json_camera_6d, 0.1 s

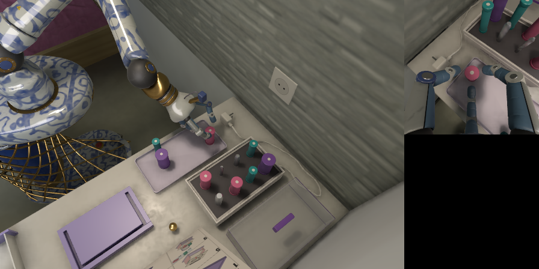R 12 -20 799, 65 53 55, -58 81 -9, 47, tips 0 -32 146, 27 16 146, -27 15 146. Base. Camera 749, 0 -52 -85
{"arm": {"position": [0.012, -0.020, 0.799], "rotation": [0.491, 0.258, -0.832, -0.582, 0.808, -0.093], "gripper": 0.047, "thumb": [0.000, -0.032, 0.146], "index": [0.027, 0.016, 0.146], "middle": [-0.027, 0.015, 0.146]}, "base": [0.000, 0.000, 0.000]}

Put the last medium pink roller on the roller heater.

{"arm": {"position": [0.011, -0.010, 0.814], "rotation": [0.490, 0.258, -0.833, -0.582, 0.808, -0.093], "gripper": 0.038, "thumb": [0.000, -0.027, 0.146], "index": [0.023, 0.014, 0.146], "middle": [-0.023, 0.013, 0.146]}, "base": [0.000, 0.000, 0.000]}
